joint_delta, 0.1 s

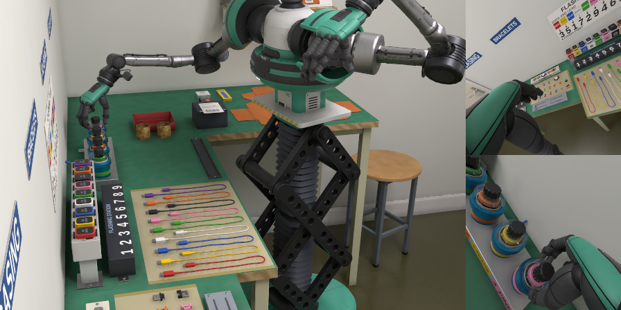R joints 11 52 0 90 60 -62 -14, 502 -438 904, -1 -1 -100, 98 21 -1, 51, tips 15 14 124, 24 80 125, 7 80 125, -10 41 61, -21 40 55. L joints 97 123 -49 119 111 -92 3, 235 476 1279, 0 0 -100, -100 0 0, 96, tips 15 12 123, 21 -106 124, 4 -106 125, -13 -107 122, -28 -104 102. Torso joints 329. Base. Camera 1032 1515 1634, -44 -81 -39, -88 48 0

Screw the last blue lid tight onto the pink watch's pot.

R483441509575237442856485t502529493i498484498m499486497r500500498l500500498 L499499500500499500501500 B500500500
